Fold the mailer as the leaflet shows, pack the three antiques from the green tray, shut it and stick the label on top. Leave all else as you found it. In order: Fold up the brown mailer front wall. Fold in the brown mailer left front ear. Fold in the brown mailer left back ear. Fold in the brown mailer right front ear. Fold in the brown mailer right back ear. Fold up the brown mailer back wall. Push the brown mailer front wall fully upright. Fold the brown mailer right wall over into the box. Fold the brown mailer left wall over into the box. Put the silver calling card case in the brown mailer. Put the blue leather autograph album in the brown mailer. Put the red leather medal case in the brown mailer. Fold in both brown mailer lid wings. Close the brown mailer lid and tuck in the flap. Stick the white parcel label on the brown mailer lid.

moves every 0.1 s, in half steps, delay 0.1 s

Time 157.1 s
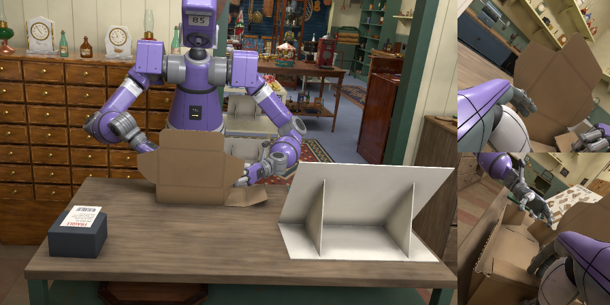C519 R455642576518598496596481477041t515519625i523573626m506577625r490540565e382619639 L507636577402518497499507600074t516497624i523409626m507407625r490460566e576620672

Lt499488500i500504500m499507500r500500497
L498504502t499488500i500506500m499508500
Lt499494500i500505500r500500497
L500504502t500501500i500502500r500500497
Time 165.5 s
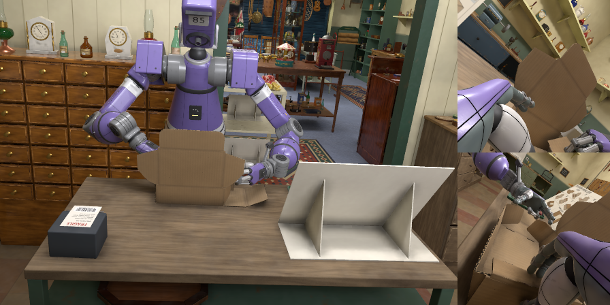C519 R455642576518598496596481477041t515519625i523573626m506576625r490540565e382619639 L509634579400509497497507600096t515512623i523396625m506394625r490459566e574622675

hold
hold
hold
L504502500500502500500
L508506500500504500500
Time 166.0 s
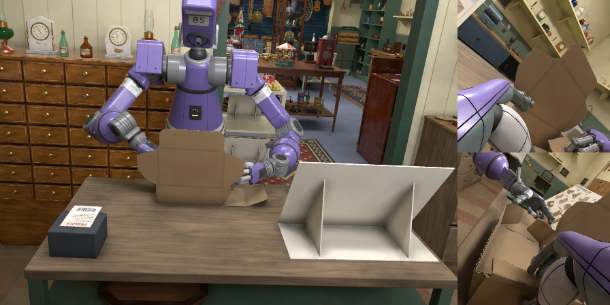C519 R455642576518598496596481477041t515519625i523573626m506576625r490540565e382619639 L509634579400509497498507600096t515512623i523396625m506394625r490459566e574622675

L506510500
L502512500
L500512500
L500510500
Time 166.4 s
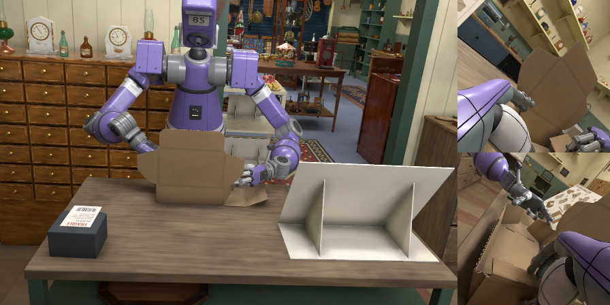C519 R455642576518598496596481477041t515519625i523573626m506577625r490540565e382619639 L510636579400508498499507600096t516512623i523396625m507394625r490459566e573623675

L500508500
hold
Lt497500500m497500501
Lt496500500
Lt497498500i500502500m497504500
L498506500t497492501i500508500m498510500
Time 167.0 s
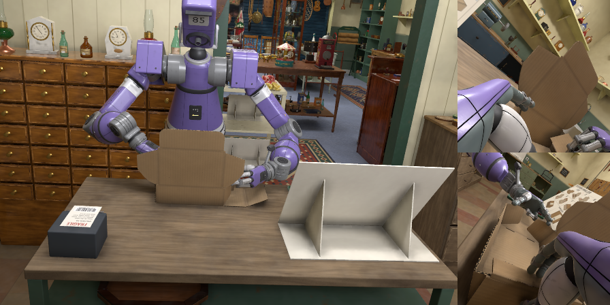C519 R455642576518598496596481477041t515519625i523573626m506577625r490540565e382619639 L510636579400508498499508600096t517512623i523397625m508393626r490459566e573623675

L498508500t498487501i500510500m498512500
L500508500t497489501m498512500
L500508500i501502499m498505500
L500508500t497495500i500503500m498505500
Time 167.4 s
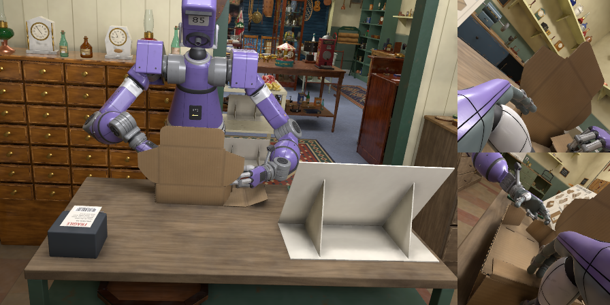C519 R455642576518598496596481477041t515519625i523573626m506576625r490540565e382619639 L510637579400509498499508600080t518501624i523407625m508404625r490459566e573623675

Lt497498500i500501500m498501500
L500508502t498491500i500504500m498505500r500500499
L500510502t498483500i500508500m498509500r500500497
Lt498479500i500510501m498512500
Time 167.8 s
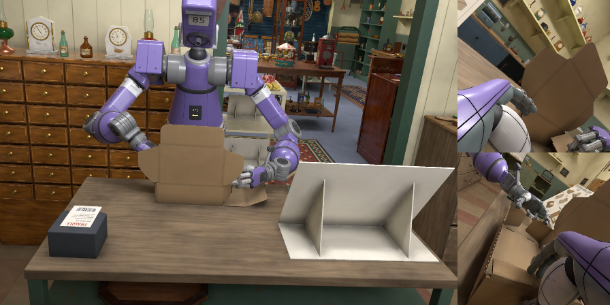C519 R455642576518598496596481477041t515519625i523573626m506576625r490540565e382619639 L510637579400508498499508600073t518496625i524410625m508406625r490459565e572624675

L500508500t498487499i500506500m498510499r500500497
Lt498499500i500501500m498505500r500500497
Lt498507500i500497500m498501500
Lt498509500i500495500m498500500r500500497
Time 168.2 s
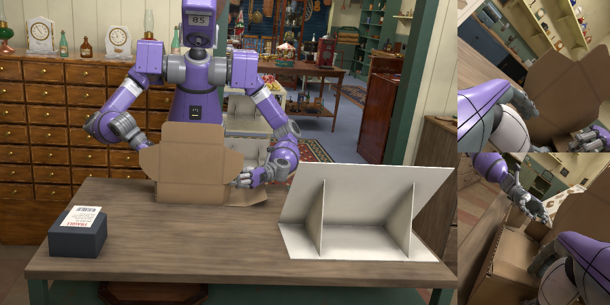C519 R454642576518598496596481477041t515519625i523573626m506576625r490540565e382619639 L510638579400508498499508600051t517481624i524417626m508413625r490459561e572624675

Lt498509500m498499500
Lt497508500i500497500r500499499
Lt497507500i500498500m498499500r500499501
Lt496506500i500498500r500500502
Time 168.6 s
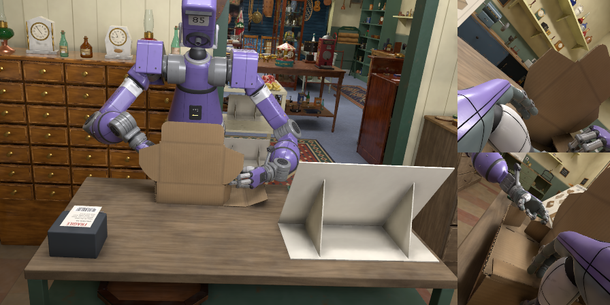C519 R455642576518598496596482477041t515519625i523573626m506576625r490540565e382619639 L510637579400508498499508600062t519489625i524413626m508412625r490459559e572624675

Lr500500503
Lt496505500m498499501r500501503
Li500499500
R498500500500492498500t501508498i500497499m500496499r500500499 Lr500500502
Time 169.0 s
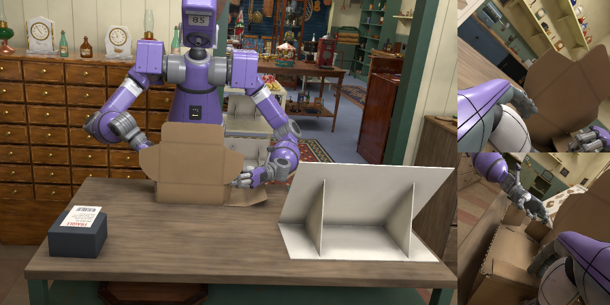C519 R455642576518598496596481477041t515519625i523573626m506576625r490540565e382619639 L510637579400508498499508600066t519492625i524411626m508410625r490459563e572624675

R494498500500480492500
R490494499499472486500i500497499r500500498 Lr500500501
R490492499497470482500t500506500i500497500m500496500
R492494500499478486500t499505500r500501498
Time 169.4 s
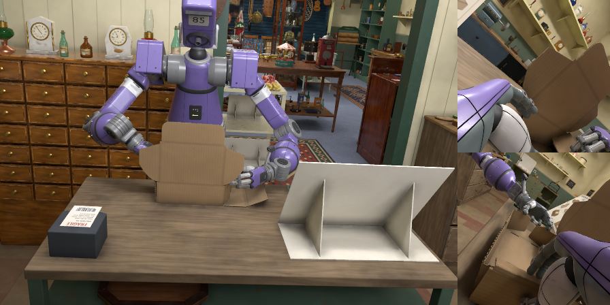C519 R453641577525597499596475492033t516524623i524571625m506573624r490540564e383619637 L510637579400508498499508600068t520493625i524411626m508410626r490459564e572623675

R494498500500488492500i500497500 Lr500500501
R494500500t499506499i500495499m500497499
R494502500
R494502500500500500500t500504499
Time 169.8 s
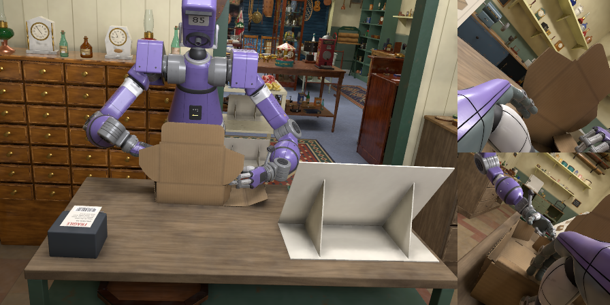C519 R452640577531595501595469500028t515527624i524569625m506571624r490541562e383619637 L510637579400508498499508600068t520493625i524411626m508410626r490459565e572623675

R492504500i499495499m500497500
R492504500500500498500
Rt501503500i499497500m500497500
Ri500497500
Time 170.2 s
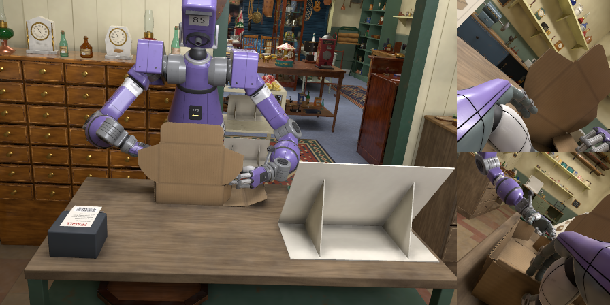C519 R451640577532595501595468500026t515529623i523569625m506570625r490541562e383619638 L510637579400508498499508600069t520494625i524411626m508409626r490459565e572624675

hold
Rt500503499i500495499m500496499 Lr500500499
hold
hold
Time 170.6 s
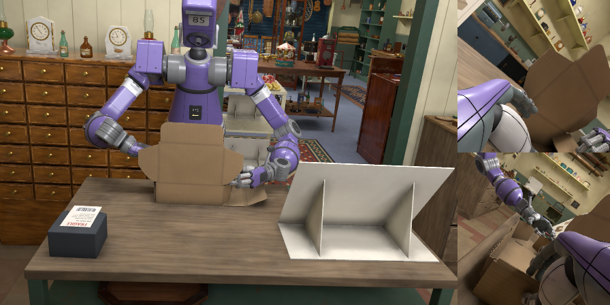C519 R451640577532595501595468500024t515530623i524569625m507570625r490541562e383619638 L510637579400508498499508600069t520494625i524411626m508409626r490459565e572624675

hold
R502508500499500510500
R506514498501500520500
R508518498501500524500
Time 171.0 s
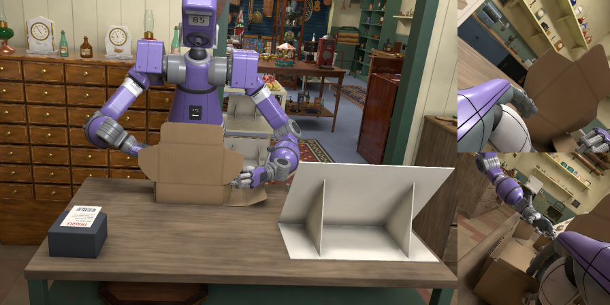C519 R451641577528596501596472500022t515531623i524568625m506569625r490541562e383618636 L510637579400508498499508600069t519494625i524411626m508409626r490459564e572624675

R508518498499500524500
R508518500499500524500t500503500i500497500
R508520500501500524500t501504500m500498500
R506516500t501506499i499496499r500500499
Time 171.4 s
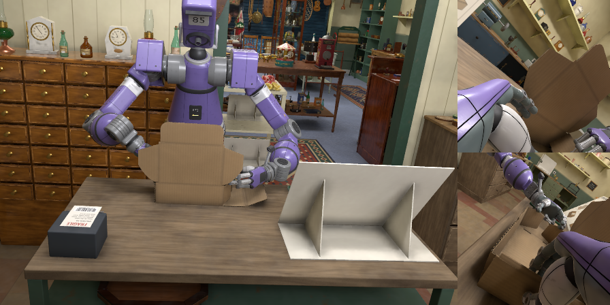C519 R452644577511599500599489500021t515531623i524566625m506567624r490541562e385616632 L510637579400508498499508600069t519494625i524411626m508409626r490459564e572624675

R504512500500500506500t501509498i499495499m500497500
Rt501511497i499495499m500496499r500500499
R500510500t501512497i499495499
Rt501513496i499494499
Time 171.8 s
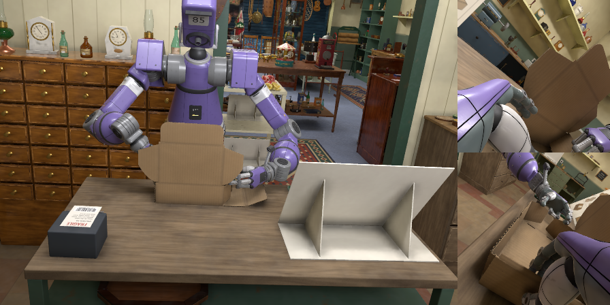C519 R452645577506600500600494500020t515530623i523565625m507566624r490541561e385616631 L510637579400508498499508600069t519493625i524411626m508409626r490459564e572624675

Rt502514496m499496499r500500499
Rt502514496i498494500m497494501
Ri498488496m498490496
hold
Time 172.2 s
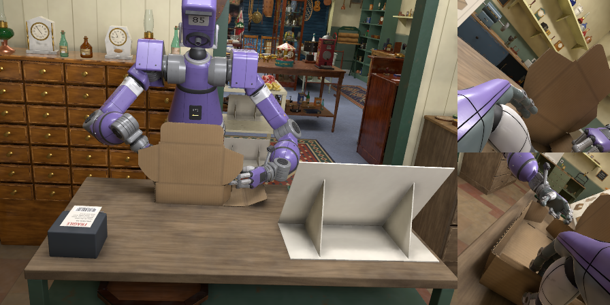C519 R452645577506600500600494500018t515531623i523564625m505565625r490541560e385616632 L510637579400508498499508600069t519493625i524411626m508409626r490459564e572624675

Rt502514496
Rt502515496i499491497m500492497
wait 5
R502506498
R502504498
R502502498
hold
R500500498
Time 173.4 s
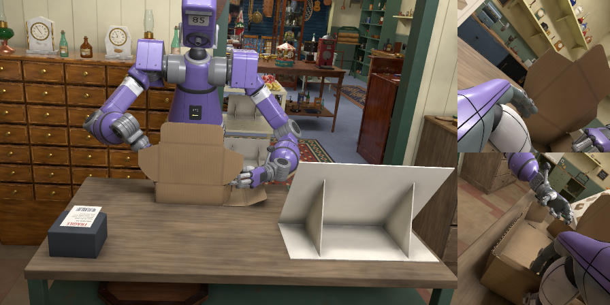C519 R452645577505600500600495500017t514531624i522563624m504564624r490541560e385616631 L510637579400508498499508600068t519493625i524411626m508409626r490459564e572624675

hold
R502502498
hold
Ri499494500m500494501
Ri499488496m500488495
Ri499488495m500488494
hold
Rm501490494
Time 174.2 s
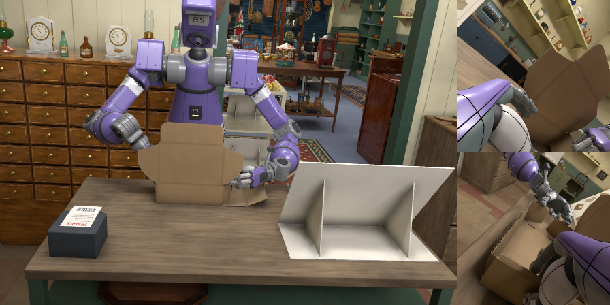C519 R453645577506600500600494500016t514530624i522560624m504561624r490541560e385616631 L510637579400508498499508600068t519493625i524411626m508409626r490459564e572624675

Rt502517495i499491497m501491495
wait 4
R496502500501500488500
R494502500501500478500
R494502500501500474500
